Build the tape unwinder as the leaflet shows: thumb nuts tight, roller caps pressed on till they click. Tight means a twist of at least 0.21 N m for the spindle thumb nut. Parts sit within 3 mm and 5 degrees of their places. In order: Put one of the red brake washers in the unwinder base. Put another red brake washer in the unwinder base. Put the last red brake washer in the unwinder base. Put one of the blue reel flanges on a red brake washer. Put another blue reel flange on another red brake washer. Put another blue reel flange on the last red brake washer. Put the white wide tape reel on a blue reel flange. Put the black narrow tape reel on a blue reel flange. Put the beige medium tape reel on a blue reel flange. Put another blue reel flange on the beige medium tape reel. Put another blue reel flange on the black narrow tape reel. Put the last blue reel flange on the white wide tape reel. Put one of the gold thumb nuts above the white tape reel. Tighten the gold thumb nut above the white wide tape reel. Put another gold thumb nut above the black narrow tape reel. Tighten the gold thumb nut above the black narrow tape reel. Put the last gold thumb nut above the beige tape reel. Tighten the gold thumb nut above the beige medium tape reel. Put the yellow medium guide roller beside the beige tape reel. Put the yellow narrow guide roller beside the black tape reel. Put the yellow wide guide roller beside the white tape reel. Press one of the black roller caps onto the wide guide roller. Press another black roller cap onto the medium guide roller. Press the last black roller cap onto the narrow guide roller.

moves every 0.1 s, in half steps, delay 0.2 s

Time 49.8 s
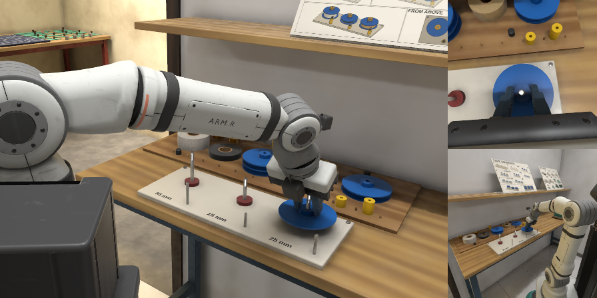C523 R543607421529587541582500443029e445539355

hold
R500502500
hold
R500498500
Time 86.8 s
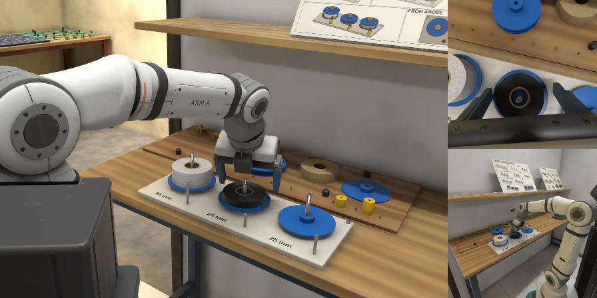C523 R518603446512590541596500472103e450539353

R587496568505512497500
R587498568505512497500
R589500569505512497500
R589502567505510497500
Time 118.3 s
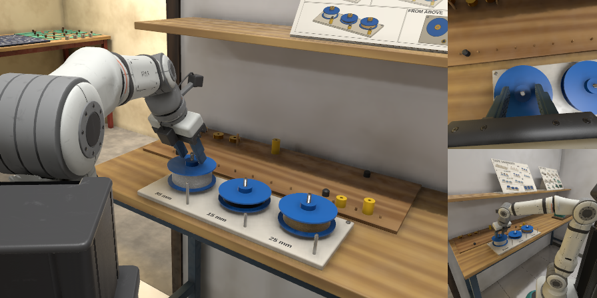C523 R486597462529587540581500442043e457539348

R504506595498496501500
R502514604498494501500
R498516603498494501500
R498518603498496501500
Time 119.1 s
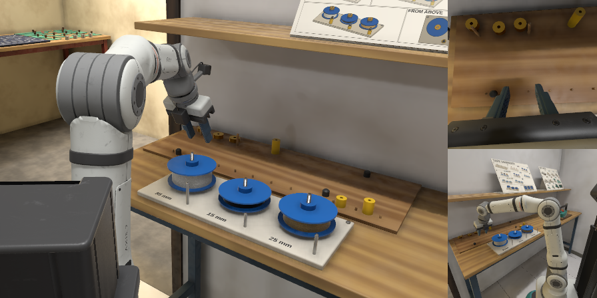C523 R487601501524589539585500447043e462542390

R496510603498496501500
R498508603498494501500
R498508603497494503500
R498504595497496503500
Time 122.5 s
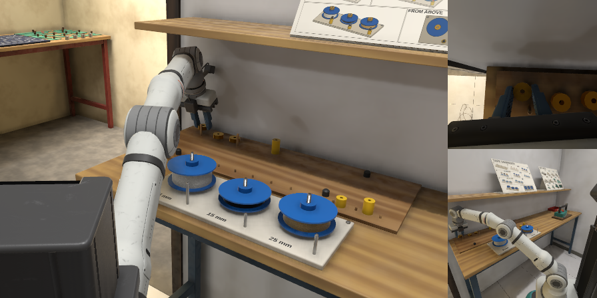C523 R489609549518592535589500454031e468574438

R525476428506500500500
R508486407506502500500
R493492394505502497500
R487496390
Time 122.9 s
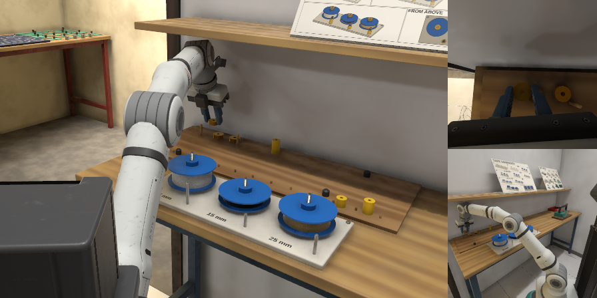C523 R496603538518590540588502453031e468557420

R485496392501500498500
R483488391
R483478391498500501500
R484472394495500503500
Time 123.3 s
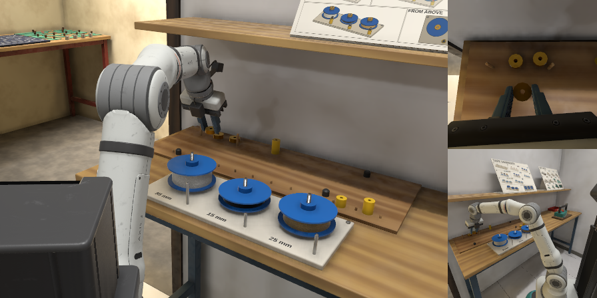C523 R493602515520588542588502453031e464544396

R486468394493502502500
R484464394494502500500
R486464394494500500500
R486466396491500502500
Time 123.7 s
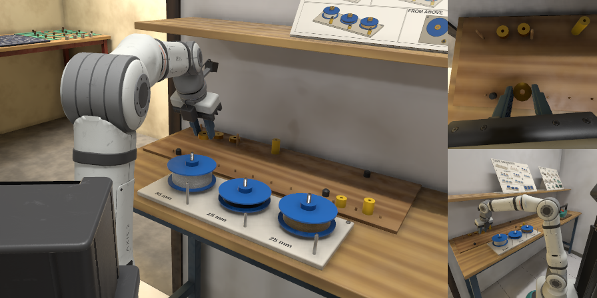C523 R489596492520590540588502452031e461539375

R488472403
R489478414494502500500
R491488429
R492502448496500501500
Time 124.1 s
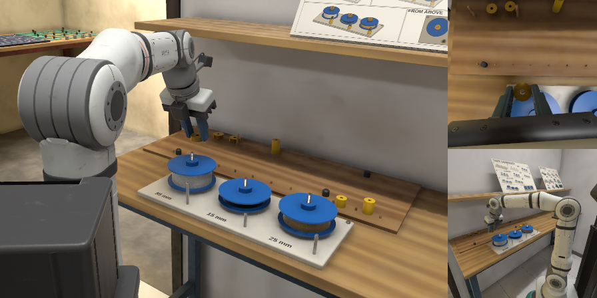C523 R486590471519591537588501452031e458538356

R495510467
R497512487
R501508498
hold
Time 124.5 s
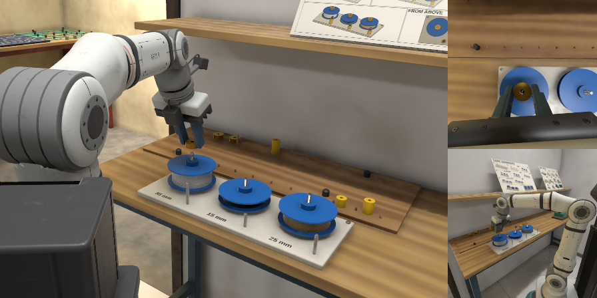C523 R485591461519592535588500452031e456539350

R500500500
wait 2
R500500500
R500502500
R502506501
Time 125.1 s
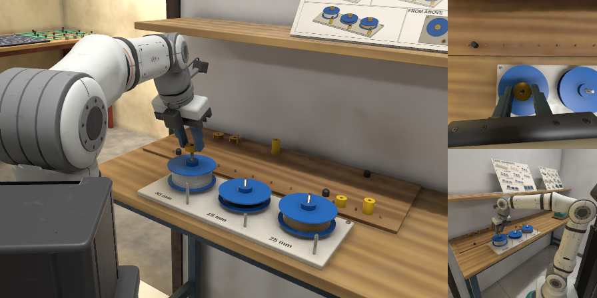C523 R485592461519592535588500452031e456539350

R502508501
R500508500
R500510500
hold
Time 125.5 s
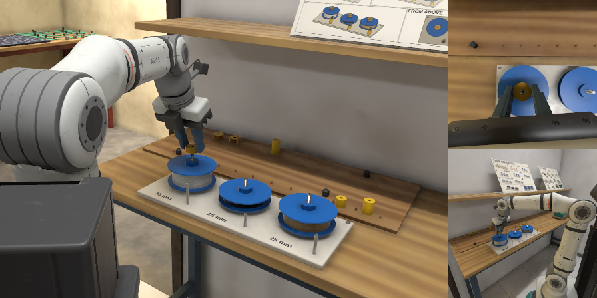C523 R485593461519592535588500452031e456539350

hold
hold
R498500499
R498494499
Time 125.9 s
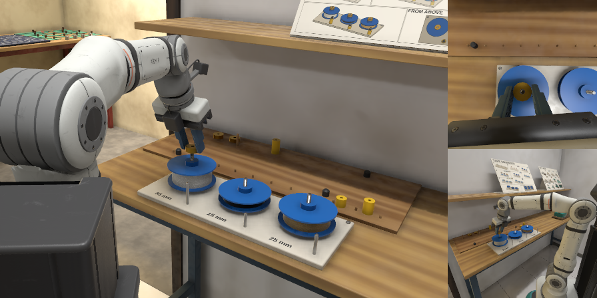C523 R485593461519592535588500452031e456539350

R500488500505500497500
R500490500512500495500
R500496500512500493500
R500502500508500494500
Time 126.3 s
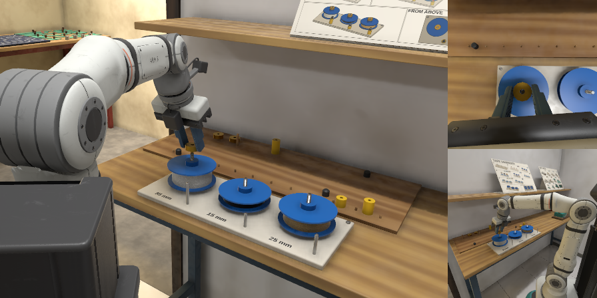C523 R485591461521590538588500452031e456539348

hold
hold
hold
R500502500
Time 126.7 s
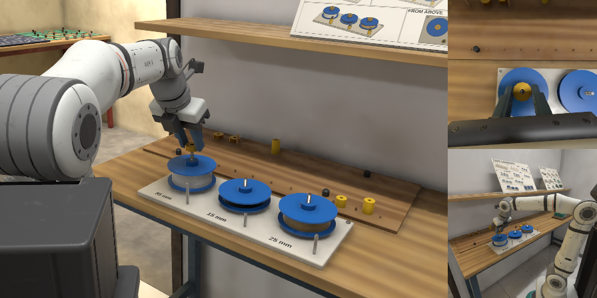C523 R485592461523588541588499452031e456540346

R500504500
R500506500
R500508500
R500508500
R500510500
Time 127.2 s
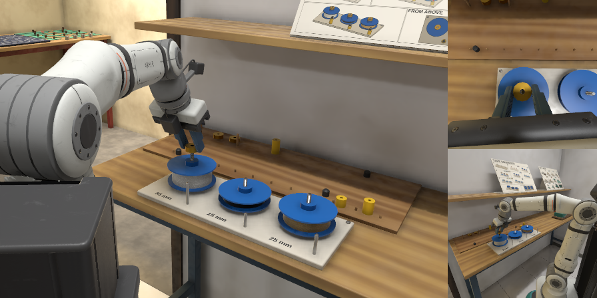C523 R485593461523588541588499452031e456540346

hold
hold
hold
R500502500
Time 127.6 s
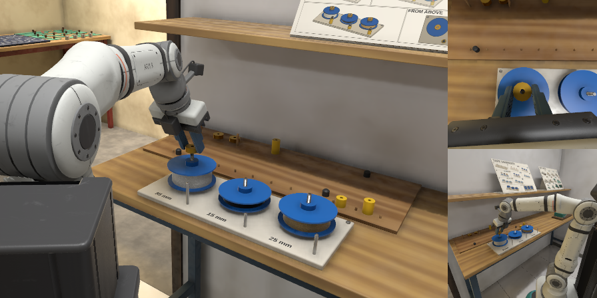C523 R485593461523588542588500452031e456540345

R500496500
R499490498502500499500
R499488498505500497500
R499492498505500497500
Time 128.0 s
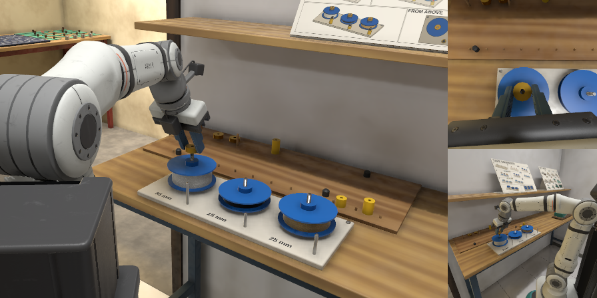C523 R485592461523588541588499452031e456540345

R500500500505500497500
hold
hold
hold
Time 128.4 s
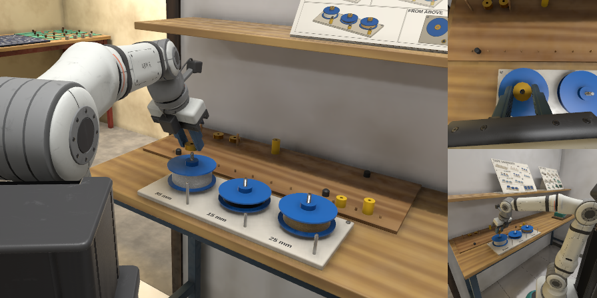C523 R485591461525586545588499452031e456540343

R500502500
R500504500
R500506500
R500508500
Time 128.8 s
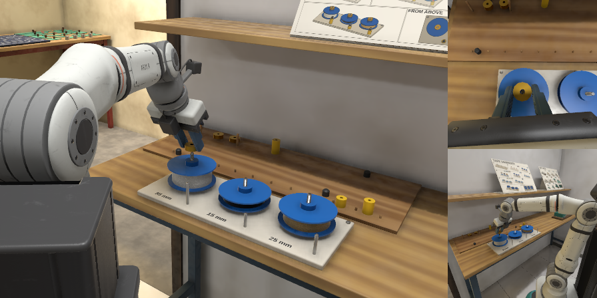C523 R485592461525586545588499452031e456540343

R500508500
R500506500
R500504500
hold
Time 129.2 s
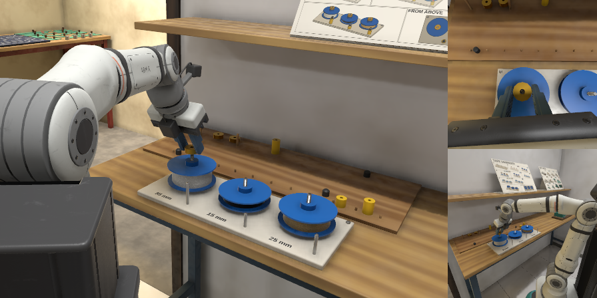C523 R485593461525586545588499452031e456540343

hold
hold
R500504500
R500508500
R500512500
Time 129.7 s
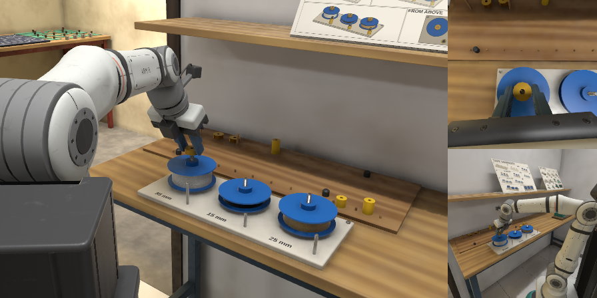C523 R485594461525586545588499452031e456540343

R500512500500500500510
R500506500500500500509
R498500499498496499500
R500500500491468502500
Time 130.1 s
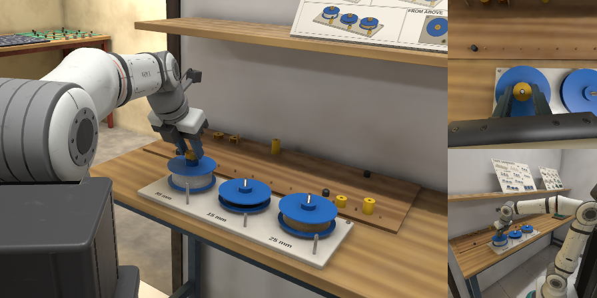C523 R485596461525586545588499452037e456540343

R500500500484440506500
R500500500480422505500
R498502499477410502500
R500502500475402499500
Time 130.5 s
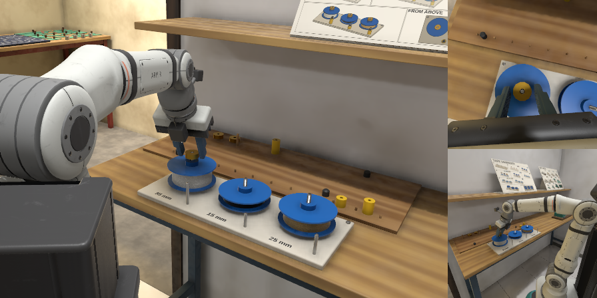C523 R485596461507591542599498487040e454539347

R500504500474396495500
R500504500476394489500
R499504498478394483500
R499502498481394478500
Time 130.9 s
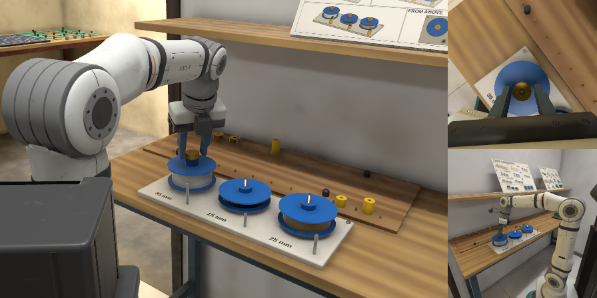C523 R485597460487597521582499557040e459538362

R498502499486394475500
R500502500490394476500
R500502500497394482500
R500500500499394487500
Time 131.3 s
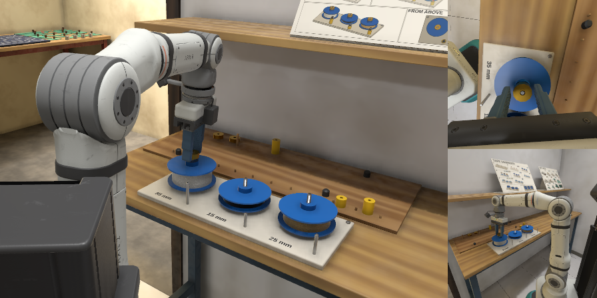C523 R484597460495600502518499598040e461539370

R501500498502396494500
R500500500501396498500
R500500500500394500500
R500500500500406500480
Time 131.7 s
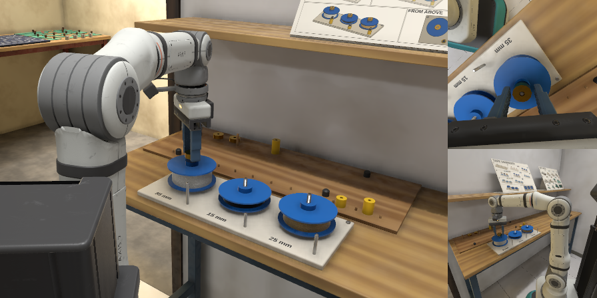C523 R484597460500600500444500583040e461539370

R500500500500446500500
hold
R500500500500498500500
hold
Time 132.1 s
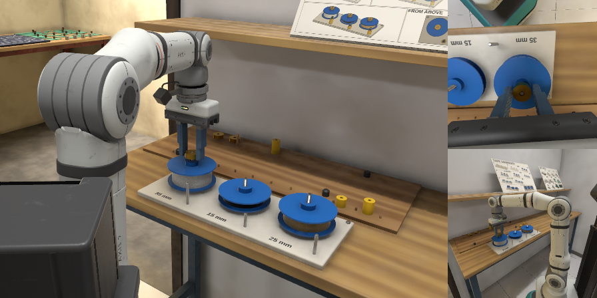C523 R485597460501600500414501552031e461539371

hold
R498500499499516502500
R498500499501560502500
R500502500502600501500
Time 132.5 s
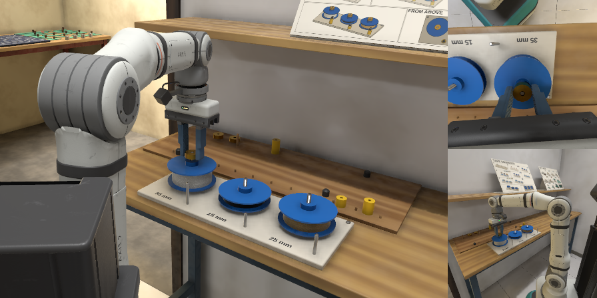C523 R485597460500600500416500555031e461539371

R500502500500618500500
R500502500500622500500
R500502500500622500500
R500502500500622500500
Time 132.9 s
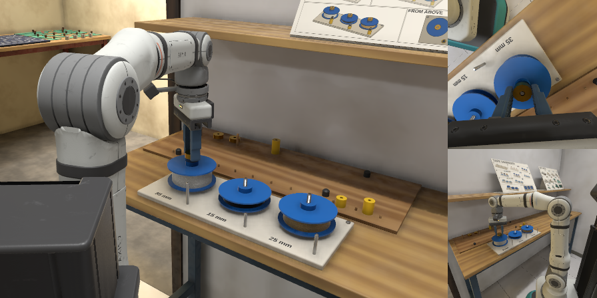C523 R484597460500600500480500598031e461539370

R500502500500622500500
R500502500500620500500
R500502500500620500500
R498502499500622500500
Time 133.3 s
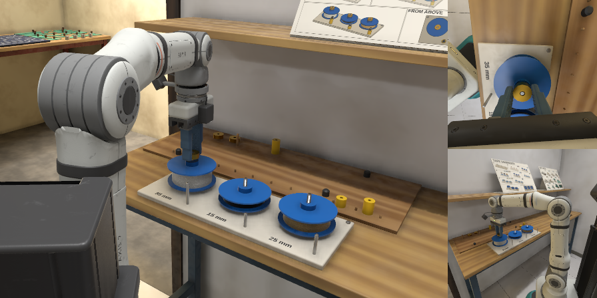C523 R484597460500600500563500577031e461539371

R498502499500622500500
R498502499500622500500
R498502499500622500500
R498502499500622500500
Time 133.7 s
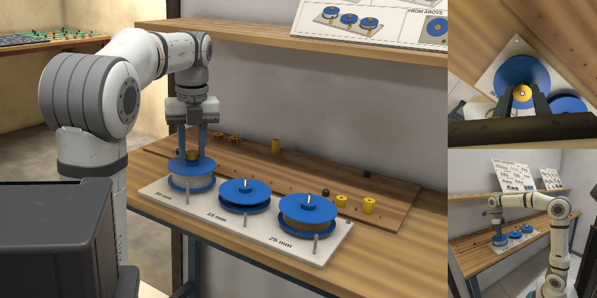C523 R485597460500600500600500500031e461539371

R498502499500620500500
R498502499500620500500
R498502499500622500500
R498502499500622500500
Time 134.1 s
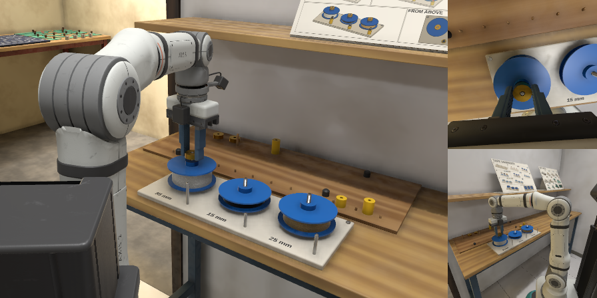C523 R485597460500600500563500423031e461539371

R498502499500622500500
R498502499500622500500
R498502499500622500500
R498502499500620500500
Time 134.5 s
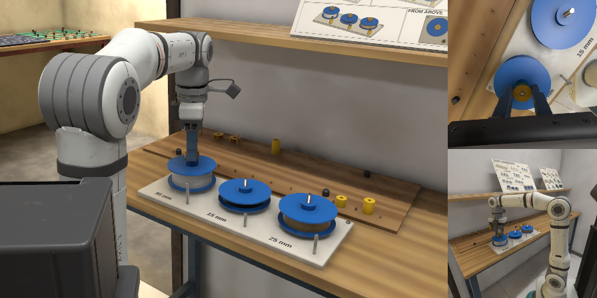C523 R485597460500600500479500402031e461539371

R498502499500620500500
R498502499500622500500
R498502499500622500500
R498502499500606500500
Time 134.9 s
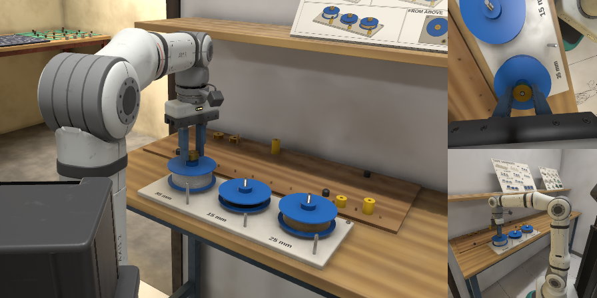C523 R485598460500600500411500454031e461539370

R498502499500562500500
R498502499500522500500
hold
hold
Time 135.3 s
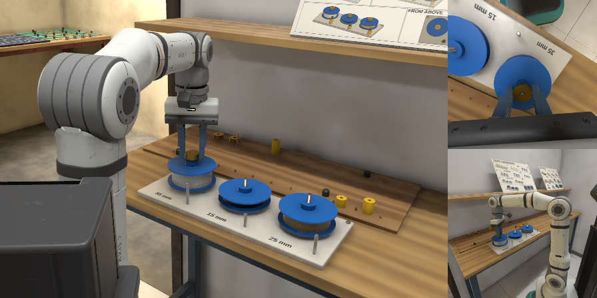C523 R485598460500600500400500502031e461539370

R498502499500498500510
R498502499500498500508
hold
hold
hold
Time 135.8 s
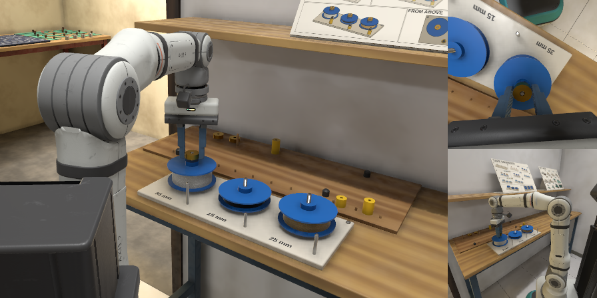C523 R484598460500600500400500502039e461539370

hold
R502498501500486500500
R502498501500442500500
R500498500500400500500
R498498499500380500500
